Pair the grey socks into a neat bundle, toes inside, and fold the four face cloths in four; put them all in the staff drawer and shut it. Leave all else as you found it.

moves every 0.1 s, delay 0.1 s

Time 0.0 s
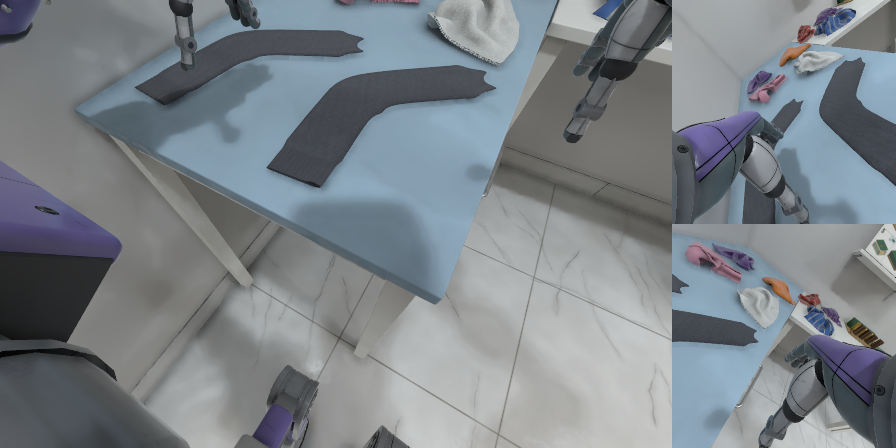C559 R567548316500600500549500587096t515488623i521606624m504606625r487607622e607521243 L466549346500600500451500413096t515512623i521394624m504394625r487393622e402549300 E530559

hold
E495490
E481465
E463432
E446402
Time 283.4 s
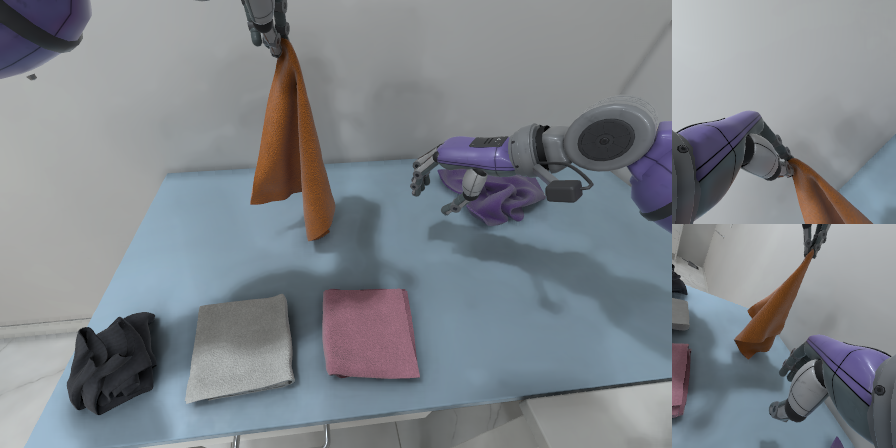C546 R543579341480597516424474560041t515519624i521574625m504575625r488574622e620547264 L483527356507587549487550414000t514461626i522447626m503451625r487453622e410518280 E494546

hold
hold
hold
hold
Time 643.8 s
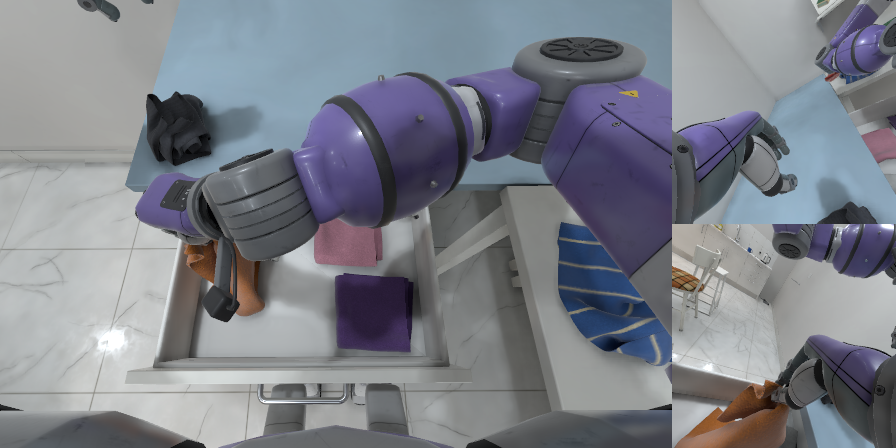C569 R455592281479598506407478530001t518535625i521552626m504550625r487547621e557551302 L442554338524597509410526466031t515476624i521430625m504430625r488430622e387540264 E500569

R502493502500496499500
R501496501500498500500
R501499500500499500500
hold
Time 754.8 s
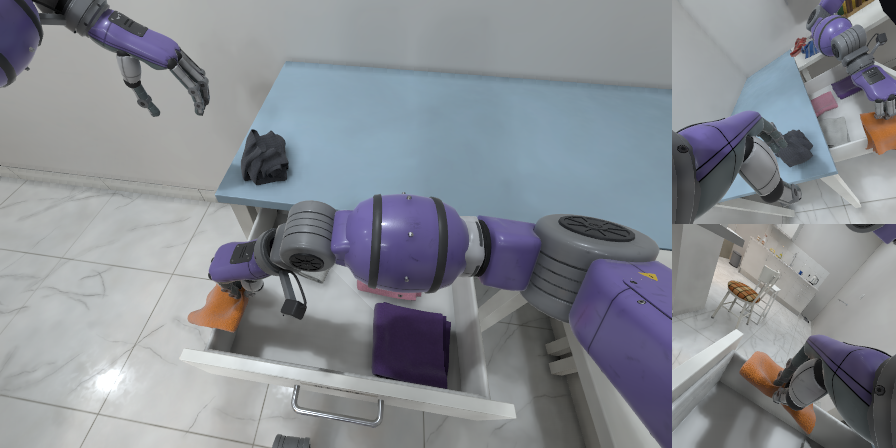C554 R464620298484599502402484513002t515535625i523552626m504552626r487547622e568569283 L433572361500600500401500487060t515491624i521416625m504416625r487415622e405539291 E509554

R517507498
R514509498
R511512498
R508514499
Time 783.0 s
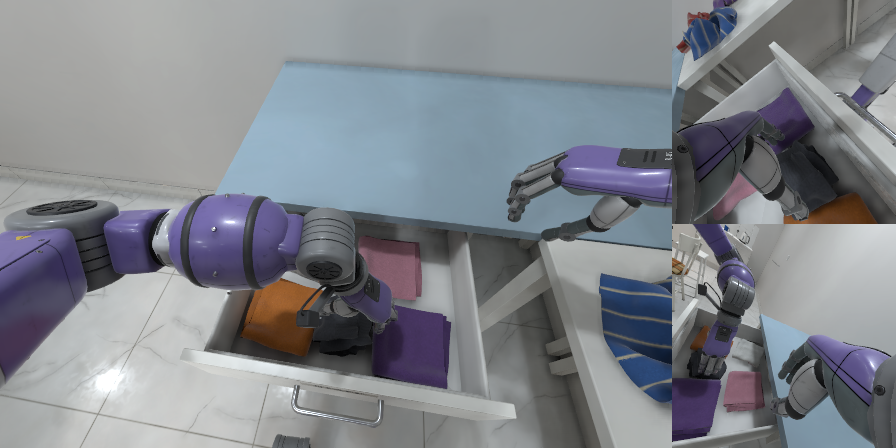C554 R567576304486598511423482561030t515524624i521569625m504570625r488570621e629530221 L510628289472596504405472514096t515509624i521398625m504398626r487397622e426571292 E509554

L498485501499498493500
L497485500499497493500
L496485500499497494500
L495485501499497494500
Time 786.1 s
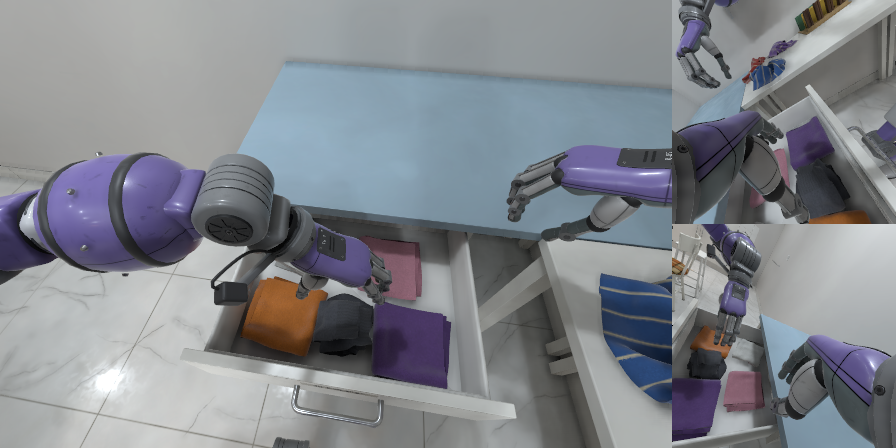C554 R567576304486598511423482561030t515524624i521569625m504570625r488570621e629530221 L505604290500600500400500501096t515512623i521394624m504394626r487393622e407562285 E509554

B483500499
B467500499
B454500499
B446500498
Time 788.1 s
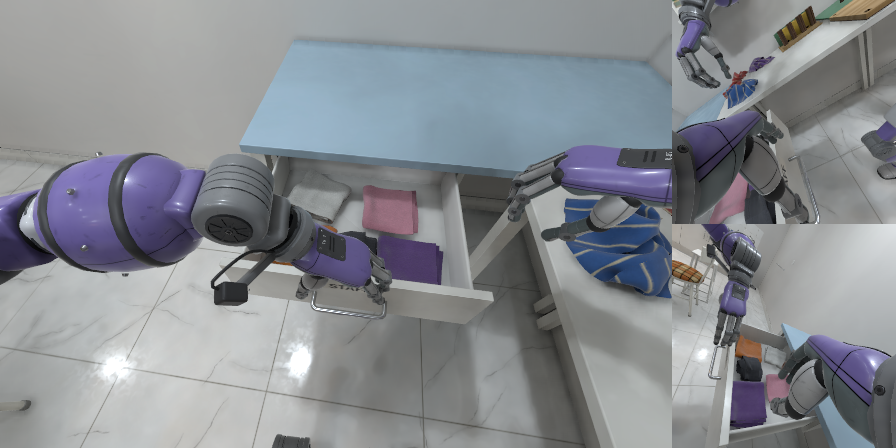C554 R567576304486598511423482561030t515524624i521569625m504570625r488570621e629530221 L505604290500600500400500501096t515512623i521394624m504394626r487393622e407561285 E509554

Le498482508
Le499481509
Lt500492502i500503501m500502500r500503500e498483507
L499500500500498498500t500487501i500508501m500508499r500508500
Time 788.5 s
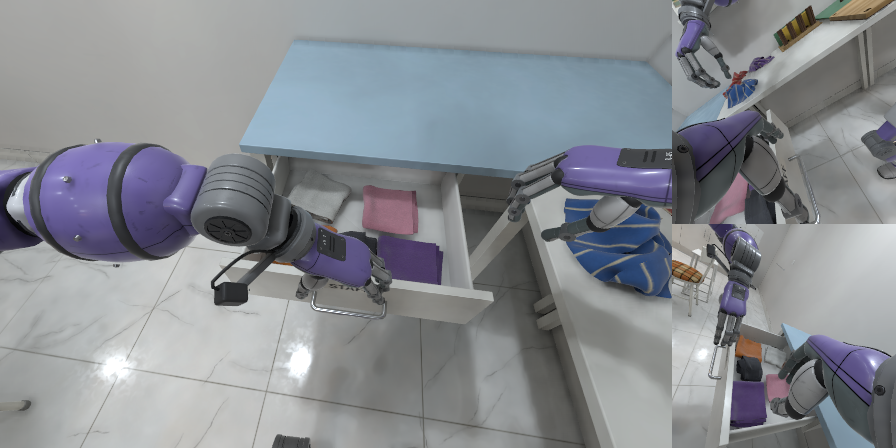C554 R567576304486598511423482561030t515524624i521569625m504570625r488570621e629530221 L505604290500600500400500501096t515511623i521395624m504394626r487394622e407554289 E509554

L498500500501496497500t500484501i500511501m500511500r500511500
L497501500501494495500t500488500i500512500m500512500r500511500
L497501501502492493500t500489500i500511500m500512500r500511500
L497502501502490491500t500487500i500511500m500512500r500511500
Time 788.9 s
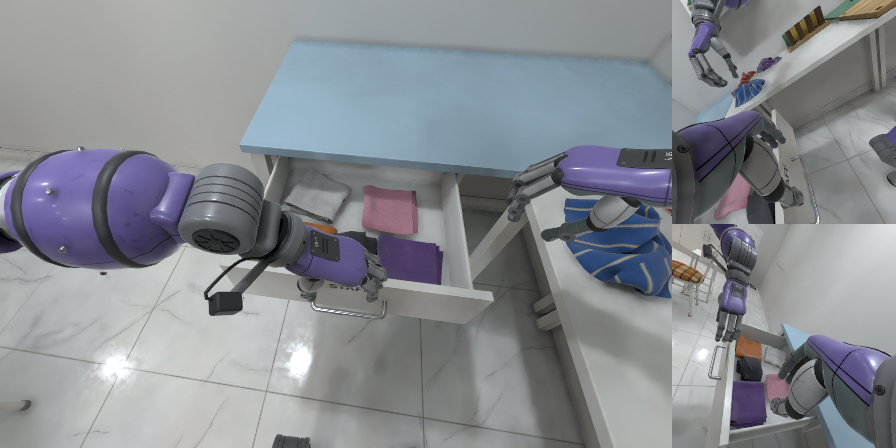C554 R567576304486598511423482561030t515524624i521569625m504570625r488570621e629530221 L504604291507600502401507492069t515493624i521410626m504409625r487408622e402554284 E509554

L496503500503489490500t500488500i500511500m500512500r500511500
L496504500503488490500t500496500i500511500m500512500r500511500
L497504500503488490500t500498500i500505500m500505500r500510500
L497505500503488490500t500498500i500505500m500505500r500505500
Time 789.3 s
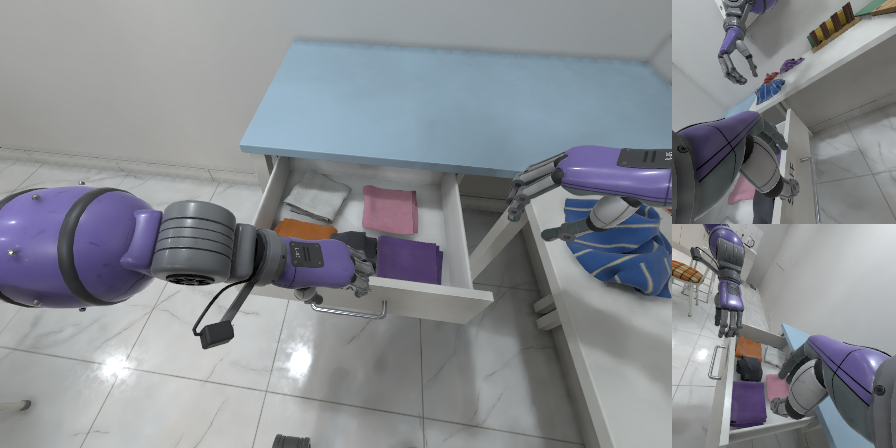C554 R567576304486598511423482561030t515524624i521569625m504570625r488570621e629530221 L503605291520598509405522476046t515484624i521423626m504423625r487422622e396558275 E509554

L497505500503488489500m500503500r500503500
L497506499503488489500m500502500
L498506499503488490500t501491499i500507499m500504499
L499506499504488490500t500499500i500501500m500501500
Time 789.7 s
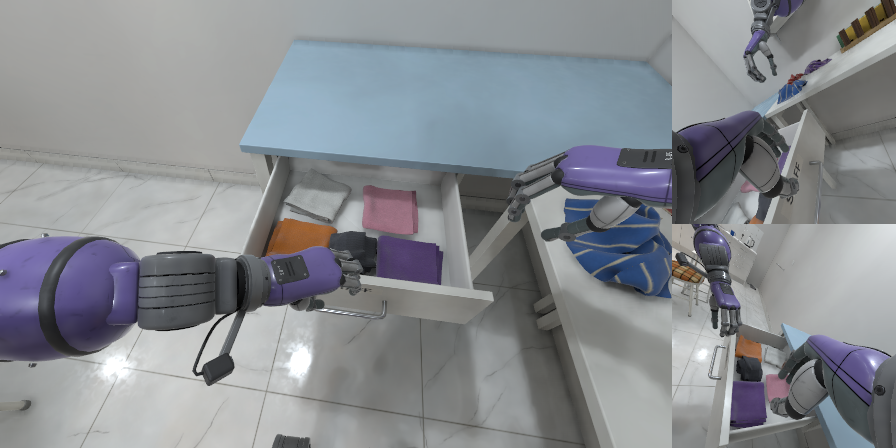C554 R567576304486598511423482561030t515524624i521569625m504570625r488570621e629530221 L502608291533593517416537461039t515480624i521427625m504426625r488425622e392564263 E509554

L499507499504488490500i500499500e497517472
L499508499505488491500
L500509498507487493500m500499500
L500510498507487494500
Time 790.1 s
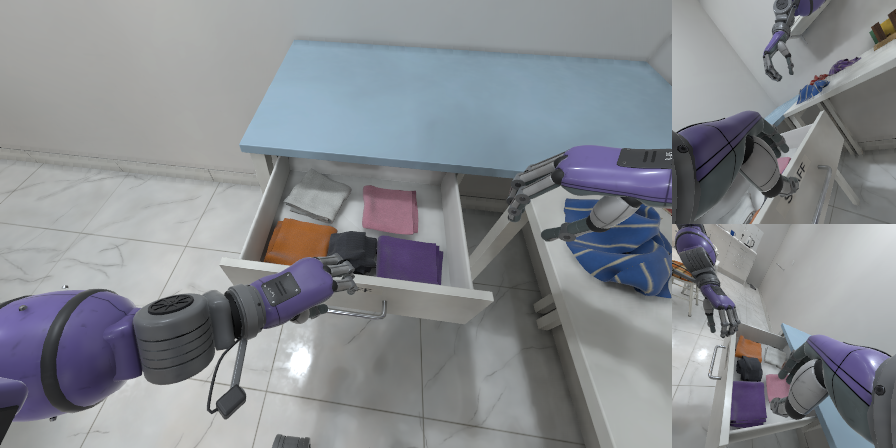C554 R567576304486598511423482561030t515524624i521569625m504570625r488570621e629530221 L502611291540586531430551450039t515480624i521426625m504426625r488425622e392572250 E509554

L500511498508487494500
L501513497508486495500
L501514495508486495500
L501515495508487494500e523522451
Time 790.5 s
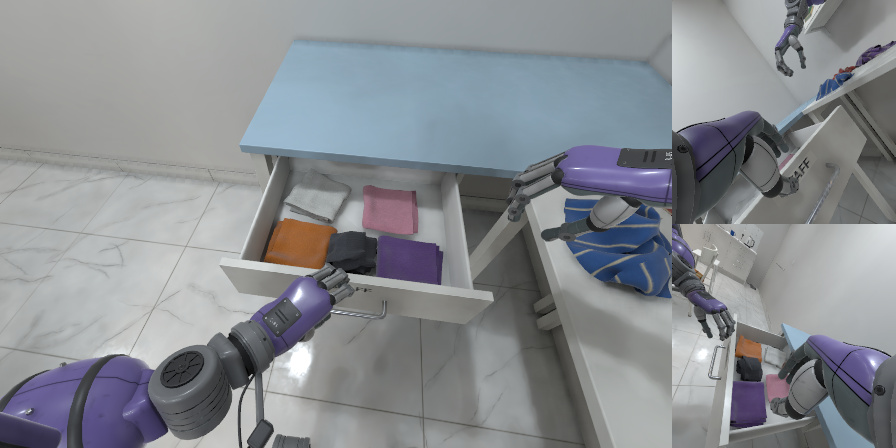C554 R567576304486598511423482561030t515524624i521569625m504570625r488570621e629530221 L503616290540578548446562443040t515480624i521426625m504425625r488425622e399584230 E509554

L502516495508487495500
L502518494507486495500
L502519494507486495500
L503520493508487495500
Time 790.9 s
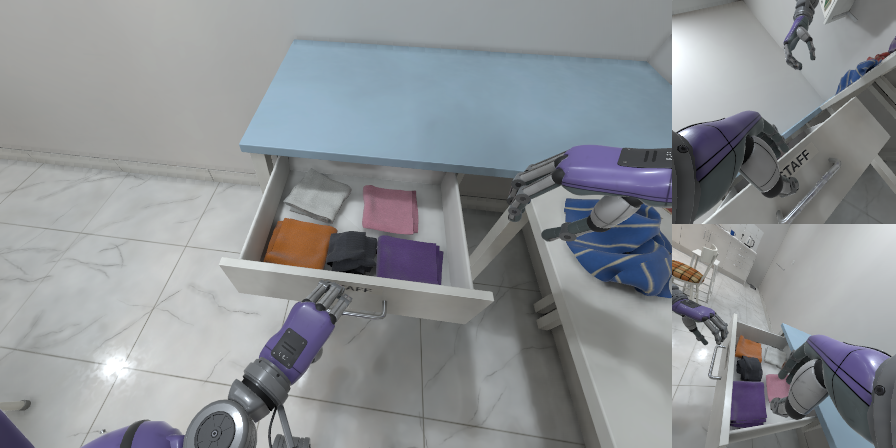C554 R567575304486598511423482561030t515524624i521569625m504570625r488570621e628530221 L503623288535570563463572441040t515480624i521426625m504425625r488425622e411591212 E509554

L504519493508487495500
L504517494507488495500
L504515495506490496500
L503512496504493497500
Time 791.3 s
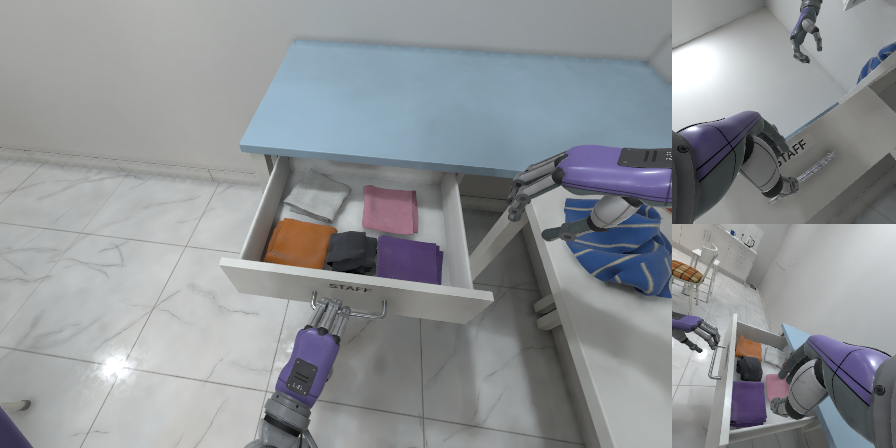C554 R567575304486598511423482561030t515524624i521569625m504570625r488570621e629530221 L504630286527560575478580444040t515480624i521426625m504425625r488425622e421595208 E509554

L502509497503495498500
L501505498
hold
hold
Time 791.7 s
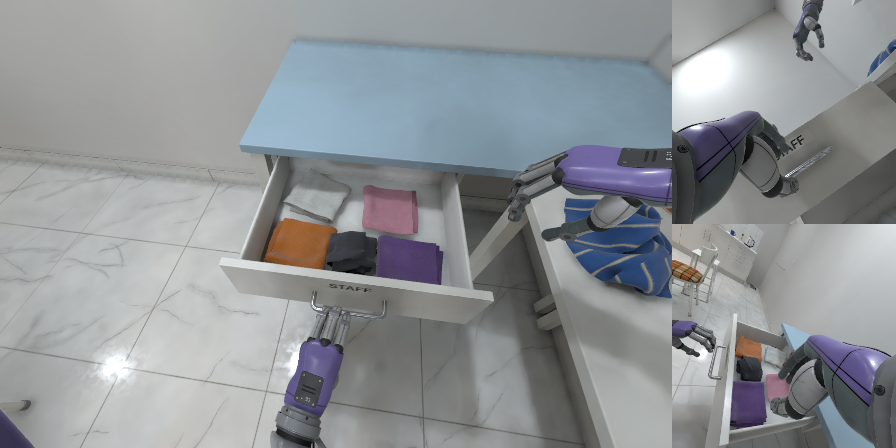C554 R567575304486598511423482561030t515524624i521569625m504570625r488570621e629530221 L505632285525557578482582446040t515480624i521426625m504425625r488425622e424597208 E509554

L500501502
L501502504
L502504506
L503506508
L503507509
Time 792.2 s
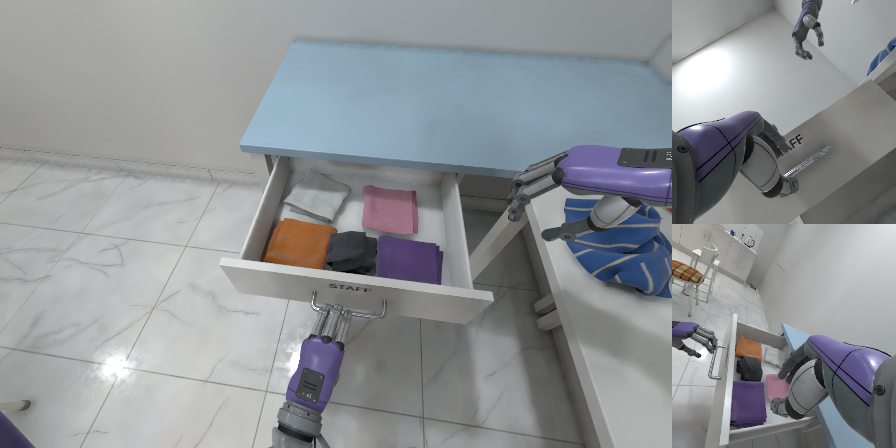C554 R567575304486598511423482561030t515524624i521569625m504570625r488570621e629530221 L505634287525557578482582446040t515480624i521426625m504425625r488425622e425598210 E509554

L503507510
L503507510499500499500
L504507511
L503507510
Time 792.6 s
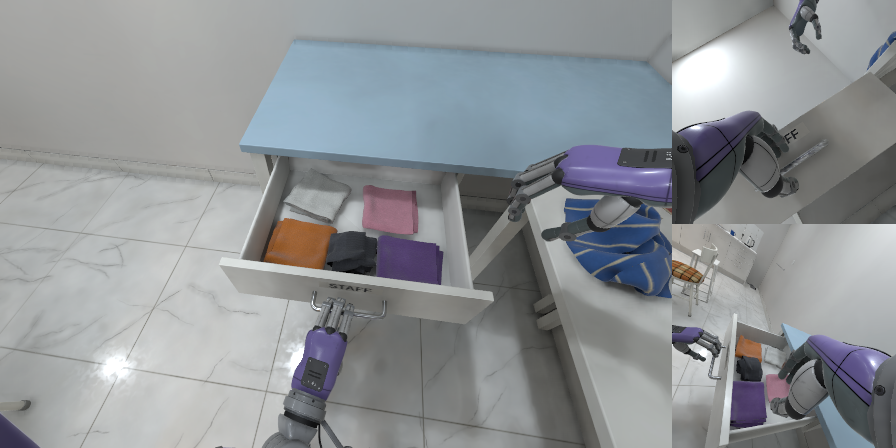C554 R567575304486598511423482561030t515524624i521569625m504570625r488570621e629530221 L507637291525558578483582445040t515480624i521426625m504425625r488425622e427600213 E509554

L502506508
L502505506
L502503504
hold
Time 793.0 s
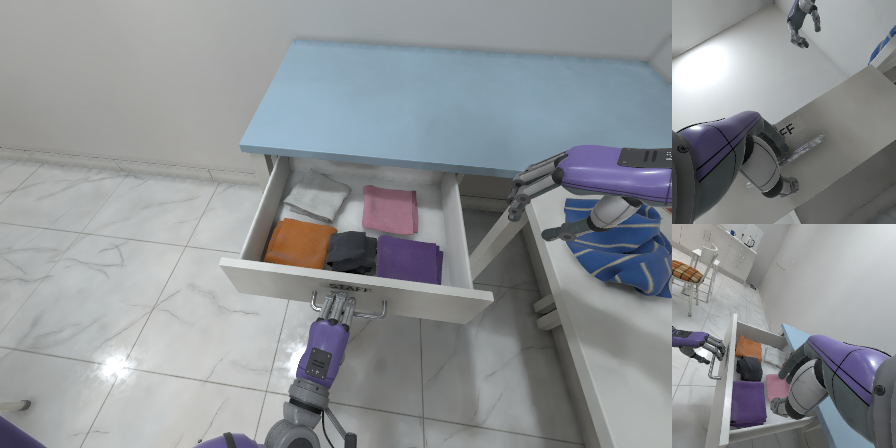C554 R567575304486598511423482561030t515524624i521569625m504570625r488570621e629530221 L508639295525558578483582445040t515480624i521426625m504425625r488425622e429601215 E509554

hold
L500500500
hold
Lt500497500i500503500m500503500r500504500
Lt500495500i500505500m500505500r500506500
Lt500495500i500505500m500505500r500506500
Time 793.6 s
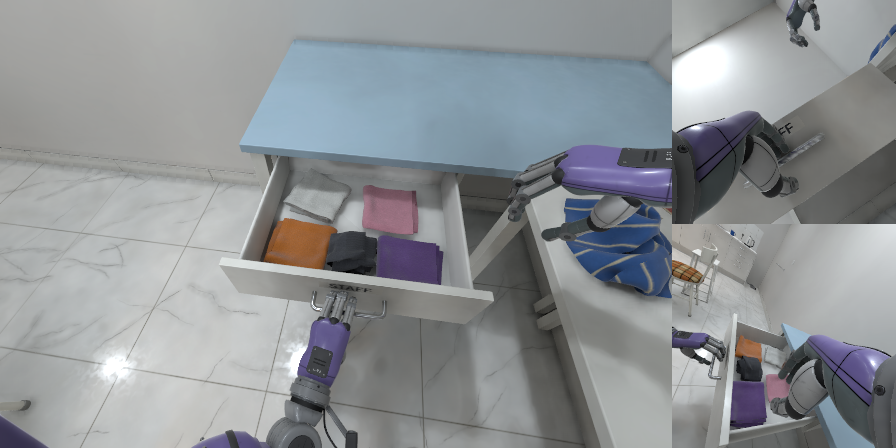C554 R567575304486598511423482561030t515524624i521569625m504570625r488570621e629530221 L508639295525558578483582445035t515478624i521428625m504428625r488428622e429601215 E509554

Lt500495500i500505500m500505500r500506500
Lt500496500i500505500m500505500r500506500
Lt500496500i500505500m500505500r500506500
Lt500496500i500505500m500505500r500506499
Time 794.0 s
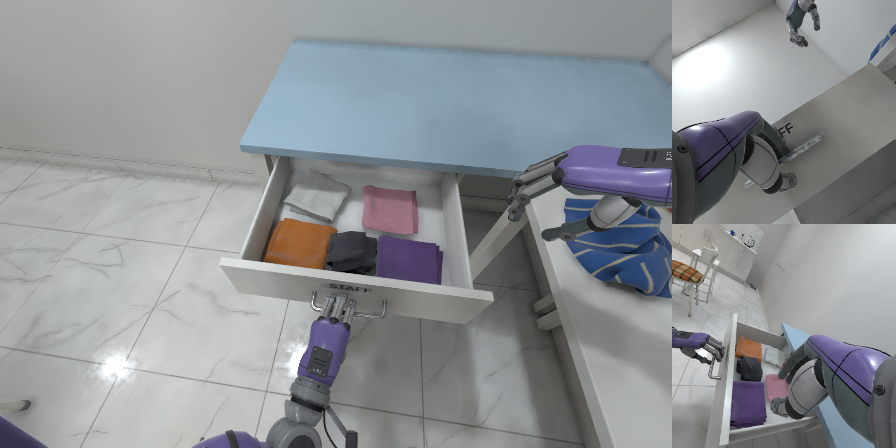C554 R567575304486598511423482561030t515524624i521569625m504570625r488570621e629530221 L508639295525558578483582445023t515473625i521435625m504434625r488436622e429601215 E509554

Lt500495500i500505500m500505500r500506499
Lt500495500i500505500m500505500r500506500
Lt500495500i500506500m500505500
Lt500495500i500506500m500505500r500505500
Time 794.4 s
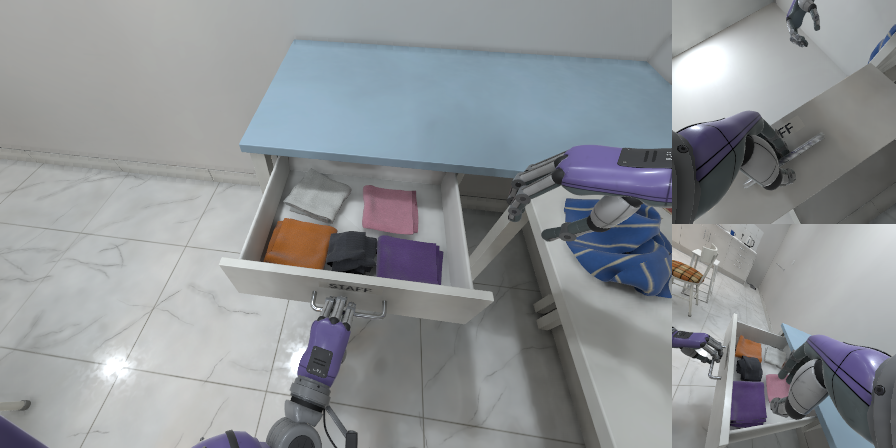C554 R567575304486598511423482561030t515524624i521569625m504570625r488570621e629530221 L508639295525558578483582445011t515467625i521441626m504441625r487443622e429601215 E509554

Lt500495500i500506500m500505500r500506500
Lt500495500i500501500m500505500
L500501500t500495500i500500499m500505500r500503500
Lt500495500m500504500
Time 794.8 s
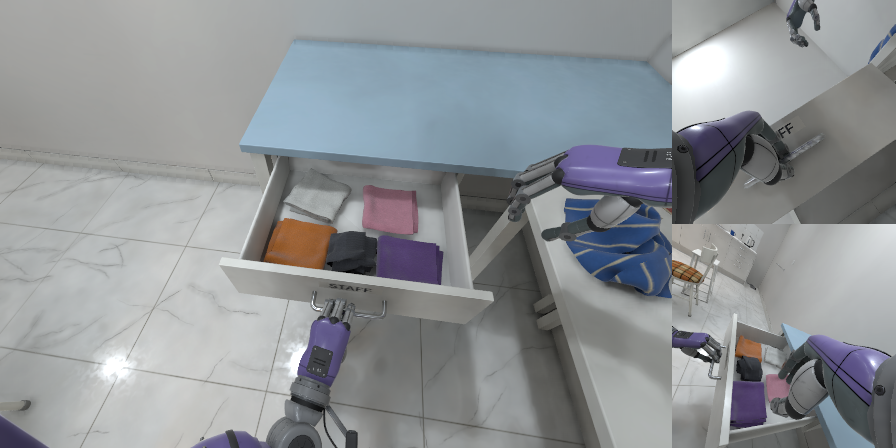C554 R567575304486598511423482561030t515524624i521569625m504570625r488570621e629530221 L508640295525558578483582445002t515461625i521442626m504447626r487448622e429601215 E509554

Lt500497498i500506498m500501499r500504500
Lt501488495i499512497m500502498
Lt502480490i499517494m501505496
Lt503474486i498520492m501507496r501505498
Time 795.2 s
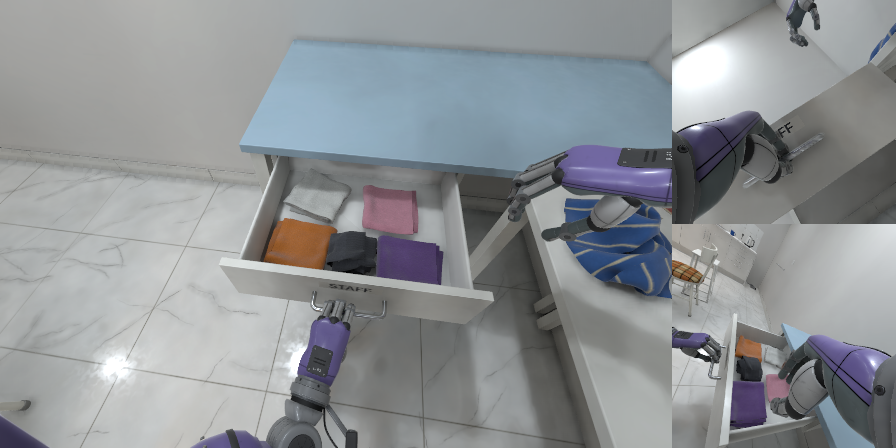C554 R567575304486598511423482561030t515524624i521569625m504570625r488570621e628530221 L508640295525558578483582445000t516457623i521445626m504449624r487451622e429601216 E509554

Lt503474486i498520491r501503498
hold
Lt502476488m500504498
Li497520491r501504498
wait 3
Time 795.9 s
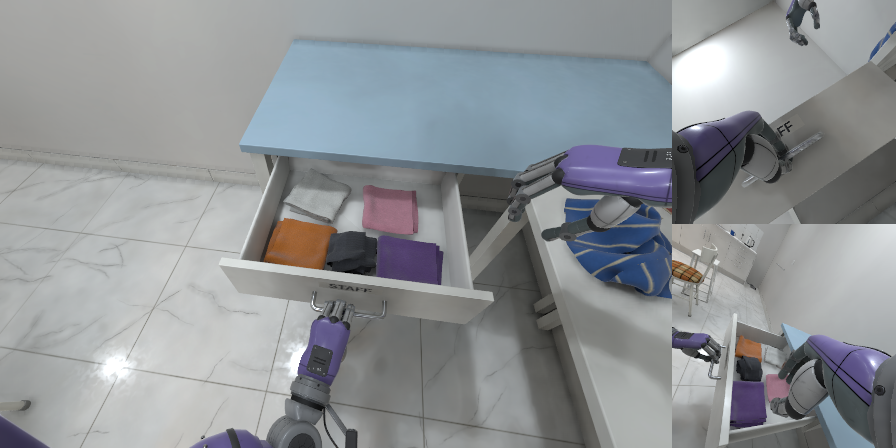C554 R567575304486598511423482561030t515524624i521569625m504570625r488570621e628530221 L508640295525558577483581445000t516455622i520445625m504451623r488452621e429601216 E509554

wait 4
L500498500
L501498504
L501498508
L501497513
L502497518t504475487m500504498
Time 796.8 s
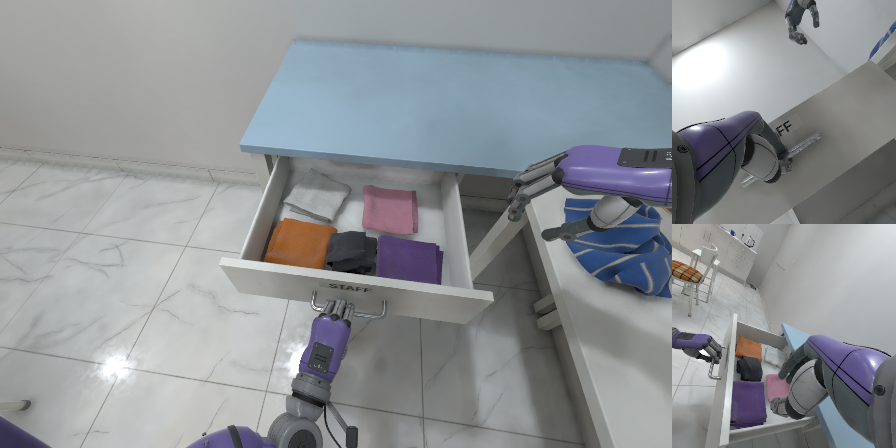C554 R567575304486598511423482561030t515524624i521569625m504570625r488570621e629530221 L509640297526558577483581445000t515455622i520448625m504452623r489456620e430602217 E509554

L502496520
L503496522t504474487m500504498
L503496522
L503496522
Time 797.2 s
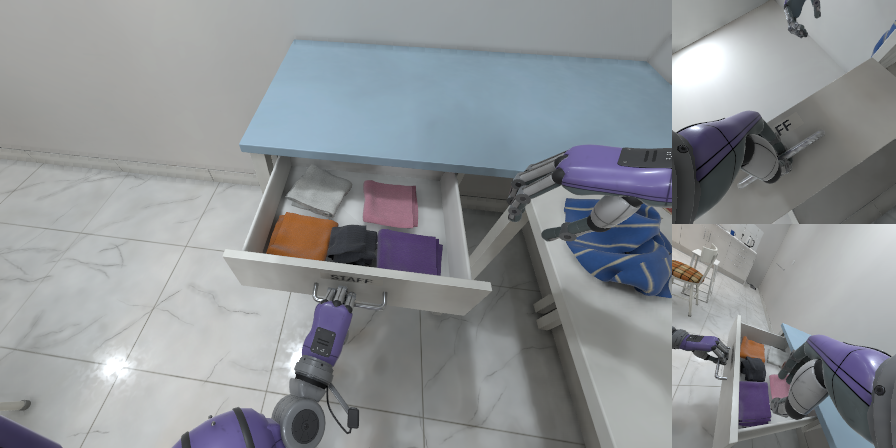C554 R567575304486598511423482561030t515524624i521569625m504570625r488570621e629530221 L510640304525558577483582445000t515455622i520448625m504452623r489456620e432603222 E509554

L503496522m501504498
L502496522
L502496522t503481491i500513494m500502499r499499501
L503496522t501489495i500507497m500499500r499498501
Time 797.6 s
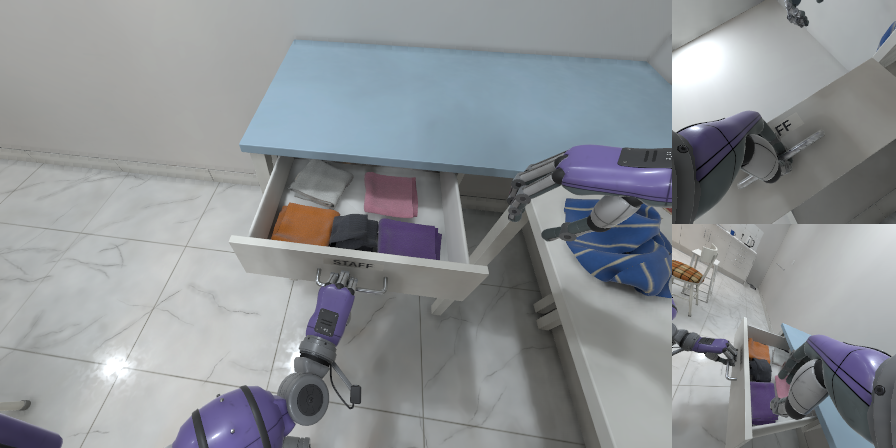C554 R567575304486598511423482561030t515524624i521569625m504570625r488570621e629530221 L511640312525558578483582445000t515456623i520448625m505452623r489456620e434604227 E509554

L503496521t500498499i500502500m499497502r499497501
L503497522t499502500i500499500m500496502r500498501
L503498522t500496498i500503499m500498501
L502498522t501492497i500504498m500499500
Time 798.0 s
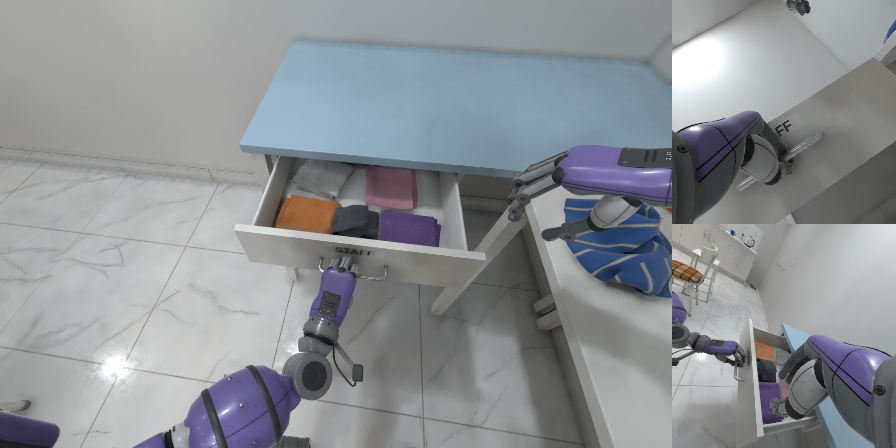C554 R567575304486598511423482561030t515524624i521569625m504570625r488570621e629530221 L512640320525558578483582445000t515460623i521448625m504451624r488453621e437605232 E509554

L502498521t502480492i499510496m500502499r500502499
L502498522t504471486i498515493m500505498r500503498
L502498522i498515493
L503497522
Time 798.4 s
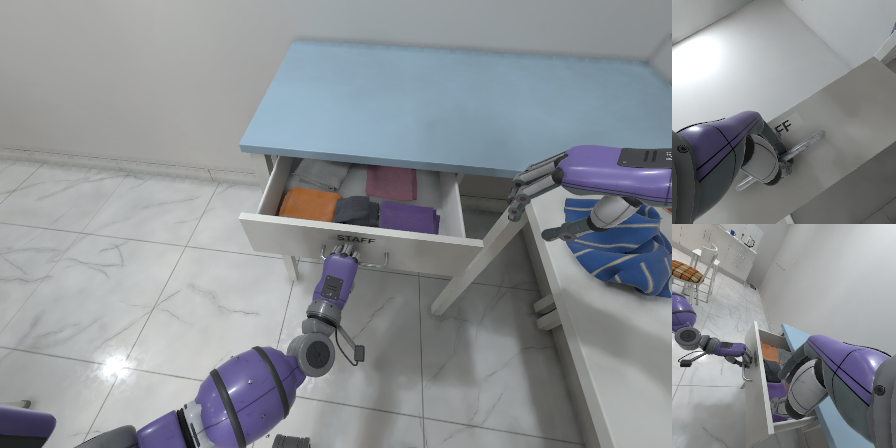C554 R567575304486598511423482561030t515524624i521569625m504570625r488570621e629530221 L513640328525558578483582445000t515457622i522450624m504452623r488455620e440606237 E509554

L503496522t504473487
L503495522
L503495522
L503495522i497515493
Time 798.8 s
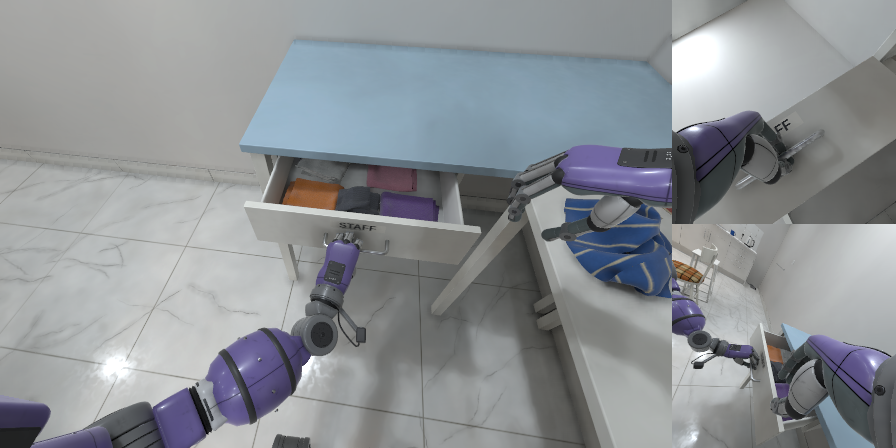C554 R567575304486598511423482561030t515524624i521569625m504570625r488570621e629530221 L514641336525558578483582445000t515456622i522450624m504453623r488456619e442606243 E509554

L503495522t504473486m501504497
L503495522
L503495522t503480491i498511495m501502499r500499501
L503495522t502488495i499506497m500499500
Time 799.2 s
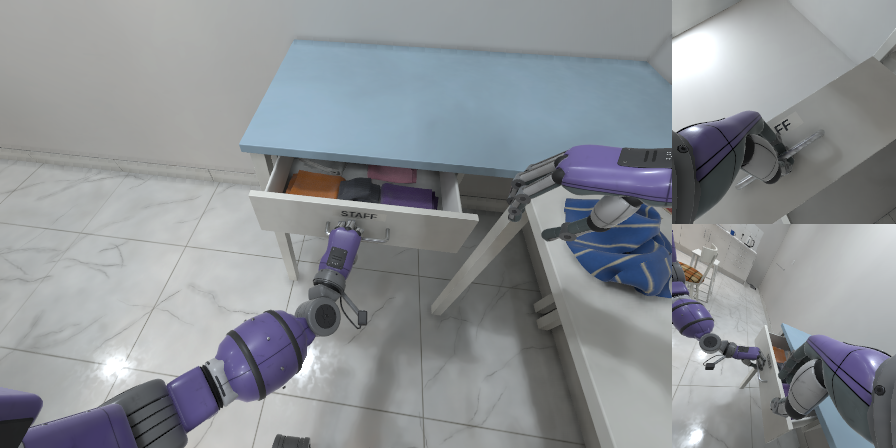C554 R567575304486598511423482561030t515524624i521569625m504570625r488570621e629530221 L515641344525558578483582445000t515456623i522450625m504453623r488456619e445605249 E509554

L503495522t501497499i500501500m499497502r500498502
L503495522t500501500i500499501m499496502r500498501
L503496522t501488495i499505497m500499500r500501500
L503497521t503475489i498512494m500503498r500502499
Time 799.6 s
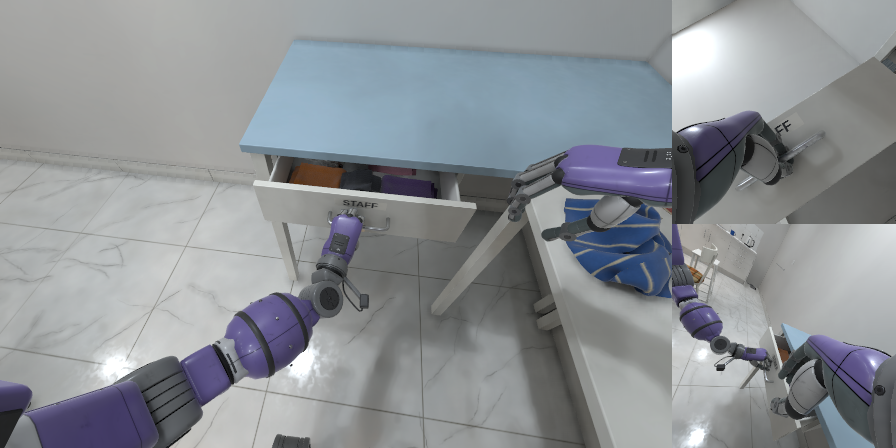C554 R567575304486598511423482561030t515524624i521569625m504570625r488570621e629530221 L516640352525558578483582445000t515460623i522449626m504452623r488454621e449603256 E509554

L503498521t504470485i498515492m501504498r501503498
L503497522
L503496522
L503495520t504473487i497514493m500505497
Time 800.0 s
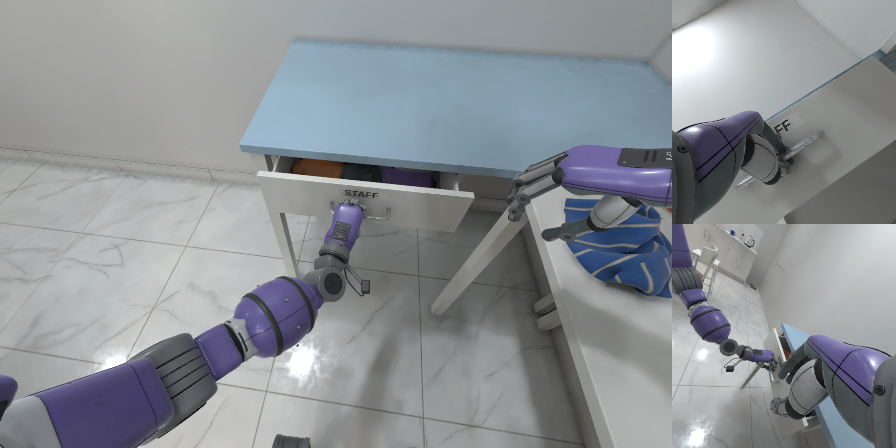C554 R567575304486598511423482561030t515524624i521569625m504570625r488570621e629530221 L517641360525558578483582445000t515456622i523451624m505452623r489456619e452601263 E509554

L503495517r500499500
L502495514
L501495511i499515492
L501495508t505472486
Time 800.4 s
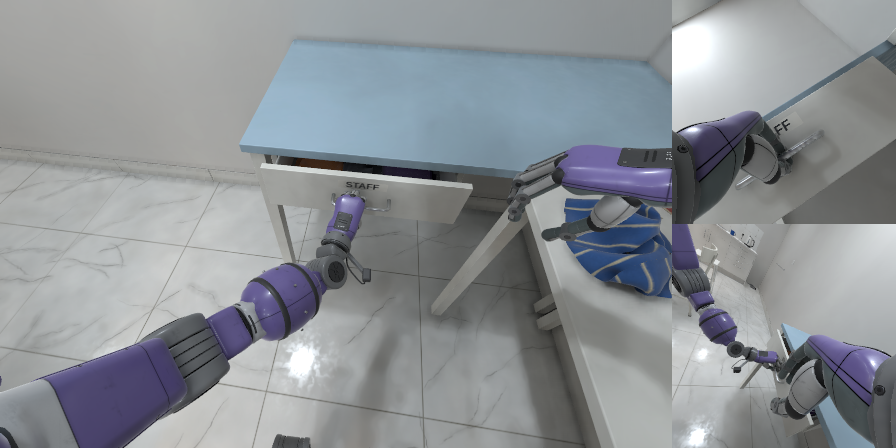C554 R567575304486598511423482561030t515524624i521569625m504570625r488570621e629530221 L518641365525558578483582445000t514457623i520450624m504452623r489456619e455599267 E509554

Lr500499500
Li498515493
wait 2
L501495504r499499500
L501495506t504477489i498512494m501503498r499498501
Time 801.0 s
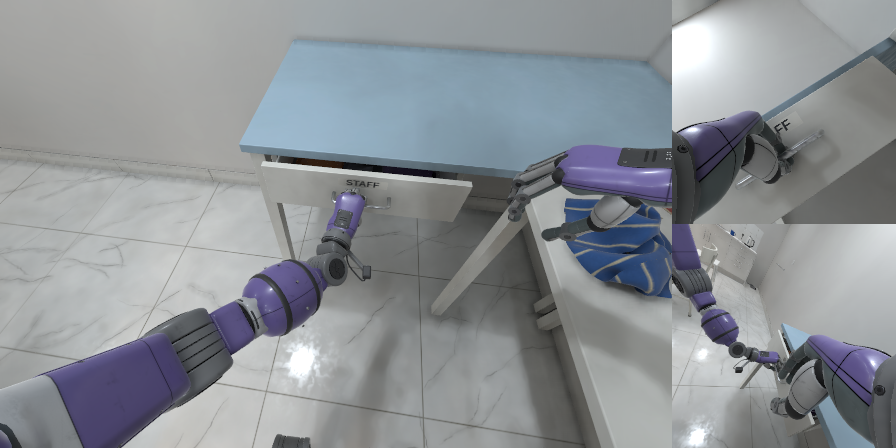C554 R567575304486598511423482561030t515524624i521569625m504570625r488570621e629530221 L518641366525558578483582445000t514456623i522450624m504452623r489455619e455599267 E509554

L501494508t502486494i499507497m500501500r499498501
L501495508t501494498i500502499m500498501r500497502
L501495508t501499500i501500500m499497502
L501496508t502486495i499507497m500500499r500500501
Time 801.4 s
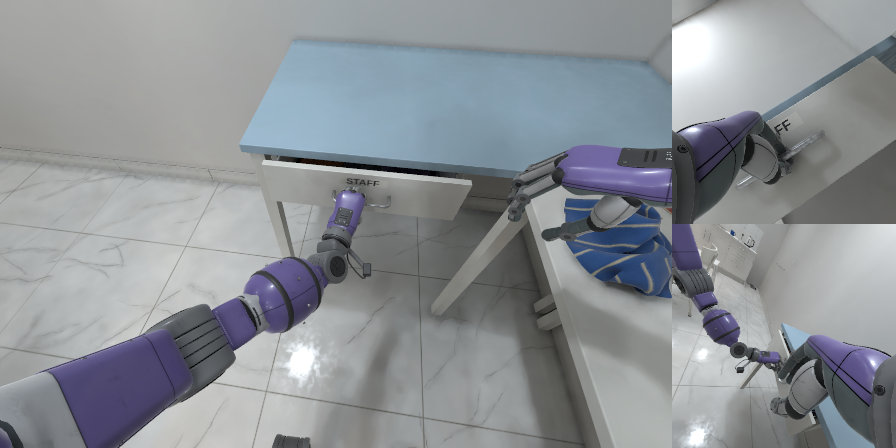C554 R567575304486598511423482561030t515524624i521569625m504570625r488570621e629530221 L518640368525558578483582445000t514458623i522449625m504452623r488452621e456598269 E509554

L501496508t504474488i498514494m500504498r500502499
L501497508t504470485i498515492m501505497r500503498
L501496508i498515492r501503498
L501495508t505472486
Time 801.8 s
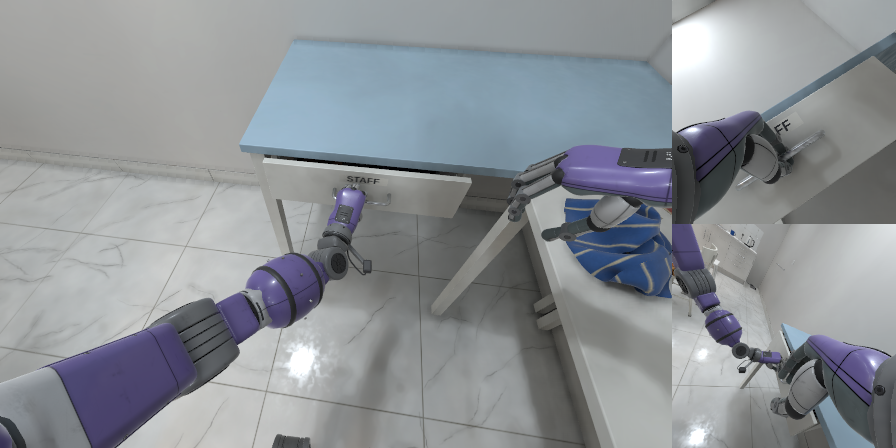C554 R567575304486598511423482561030t515524624i521569625m504570625r488570621e629530221 L518640370525558578483582445000t514457623i521451624m504452623r488454620e458597271 E509554

L501495508r500501500
L501495508r500499500
L500500499500500500500r500499500
hold
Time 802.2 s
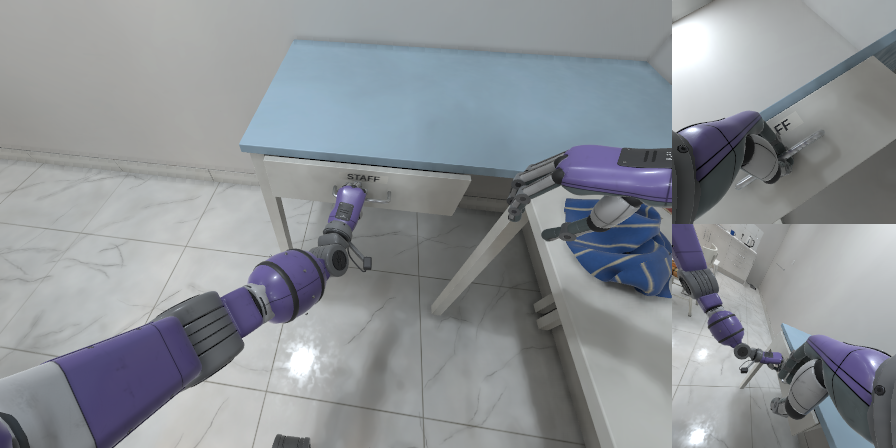C554 R567575304486598511423482561030t515524624i521569625m504570625r488570621e628530221 L518641371525558578483582445000t514457623i521451624m505452623r488455619e459596272 E509554

hold
hold
Li498515492m500505497
Lt504475486i499515493
Lt503480490i498512495m500503499r499499501
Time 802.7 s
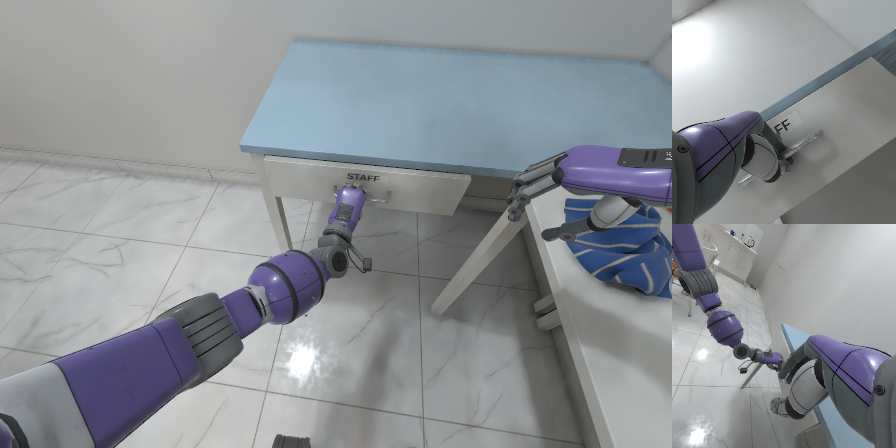C554 R567575304486598511423482561030t515524624i521569625m504570625r488570621e629530221 L518641370525558578483582445000t514455622i522450624m505451623r489454619e459596272 E509554

L500499502t503488495i501508497m500501500r499498501
L500499504t504486494i504510496m500502499
L501499505t504483493i500512495m500503498r500500501
L501499506t504480491i498513494m500504498r500501500
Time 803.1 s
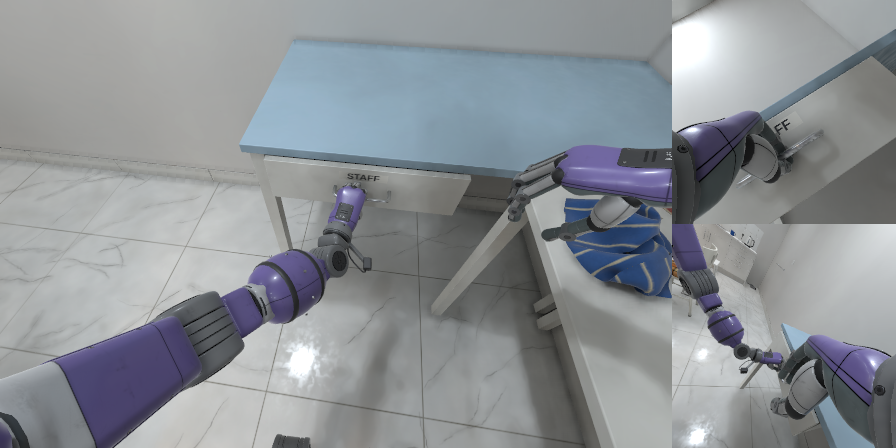C554 R567575304486598511423482561030t515524624i521569625m504570625r488570621e629530221 L518641371525558578483582445000t514456622i522449625m504451624r488452620e459596273 E509554

L501499507t504477489i498514493m501505498
L501499507t505474486i498516492m501505497r501503499
L501499507t505474486
L501499507i496514493
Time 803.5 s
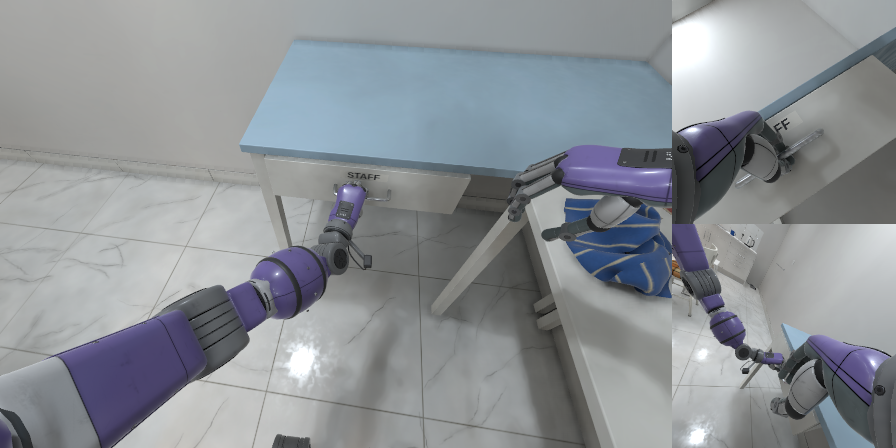C554 R567575304486598511423482561030t515524624i521569625m504570625r488570621e629530221 L519641373525558578483582445000t515455622i524451624m505452623r488455620e461594275 E509554

L501498507
L502498507
L502498507i498516492
L501498507i499517492
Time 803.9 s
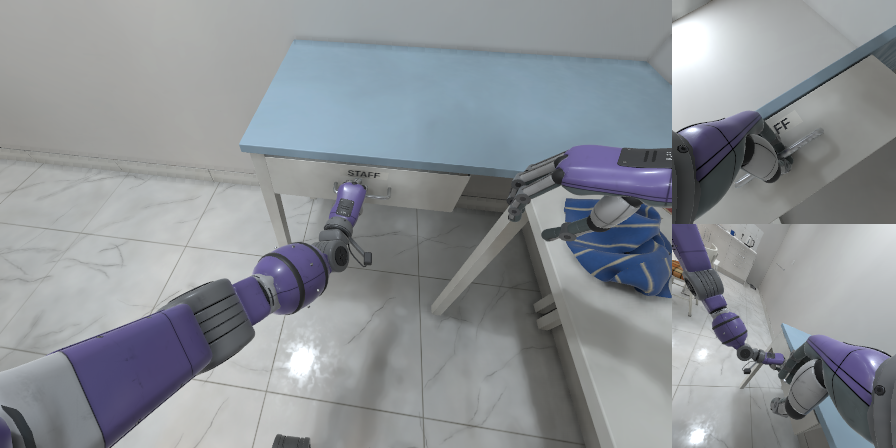C554 R567575304486598511423482561030t515524624i521569625m504570625r488570621e629530221 L519641375525558578483582445000t514454622i521449625m505452623r489456620e463593276 E509554

L501499507
L501499508i497515492
L501499508i498517492
L501499507
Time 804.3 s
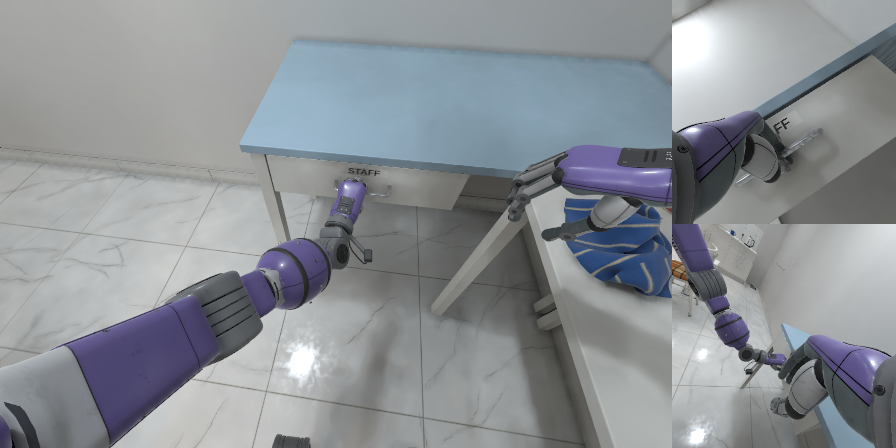C554 R567575304486598511423482561030t515524624i521569625m504570625r488570621e629530221 L519641377525557578483582445000t514454622i520449625m505452623r489456620e466591279 E509554

L501499507
L502499507
L502499507
L501499507
